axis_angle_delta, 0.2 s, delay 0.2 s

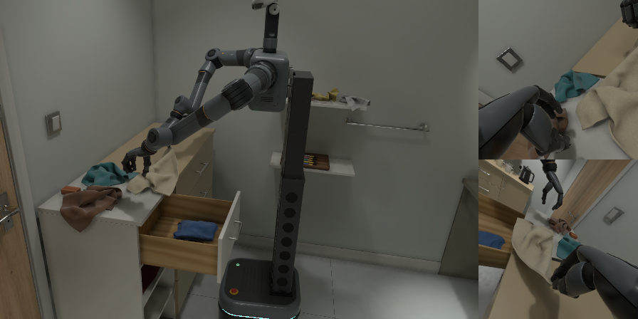R 523 16 1061, 3 6 -100, 54 84 6, 0, tips 16 46 123, 24 54 125, 6 49 125, -13 47 121. L 549 397 1079, 12 -6 -99, -92 37 -13, 41, tips 17 -18 123, 26 -75 125, 6 -76 125, -15 -76 121. Base. Camera 38 1776 1735, 6 -92 -38, -99 -9 5

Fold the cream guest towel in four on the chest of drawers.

right position: 0.1 0.0 0.0; thumb: 0.3 1.7 -0.8; index: -0.1 -1.3 -0.5; middle: 0.0 -0.7 -0.4; ring: 0.0 0.0 0.0
left position: -5.3 0.4 -1.6; rotation: -0.30 -0.66 -0.68 9.3; gripper: 4.1; thumb: 0.0 0.0 0.0; index: 0.0 0.0 0.0; middle: 0.0 0.0 0.0; ring: 0.0 0.0 0.0
base: 0.0 0.0 0.0
